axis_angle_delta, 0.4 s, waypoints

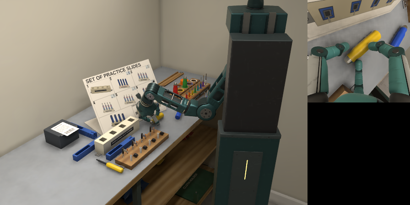R 219 414 25, 47 -27 -84, -7 -96 27, 48, tips 0 -32 152, 28 16 152, -28 16 152. Base. Camera -1316 272 922, 88 8 -46, 8 -100 -2

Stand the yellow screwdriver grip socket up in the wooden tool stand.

position: 0.0 0.0 0.0; gripper: 3.6; thumb: 0.0 0.7 0.0; index: -0.4 -0.3 0.0; middle: 0.5 -0.3 0.0
base: 0.0 0.0 0.0
